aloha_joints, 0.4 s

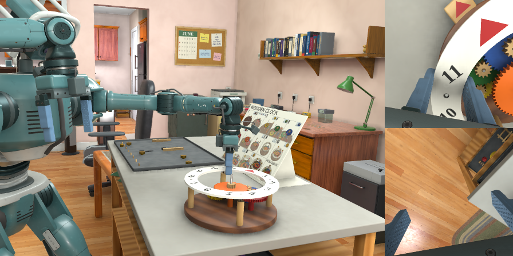R joints 140 51 -110 118 -60 91 -117, 364 -199 283, 12 0 -99, 0 100 0, 110. L joints 88 33 -84 59 -94 93 45, 599 268 100, 0 0 -100, 32 -95 0, 37. Torso joints 322. Base. Camera 871 -772 424, -36 92 -17, 93 37 3
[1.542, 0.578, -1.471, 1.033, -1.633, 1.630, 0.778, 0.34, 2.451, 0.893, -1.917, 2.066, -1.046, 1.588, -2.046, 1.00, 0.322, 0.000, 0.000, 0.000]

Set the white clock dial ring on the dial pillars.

[1.524, 0.577, -1.473, 1.030, -1.637, 1.609, 0.775, 0.00, 2.451, 0.893, -1.917, 2.066, -1.046, 1.588, -2.046, 1.00, 0.322, 0.000, 0.000, 0.000]
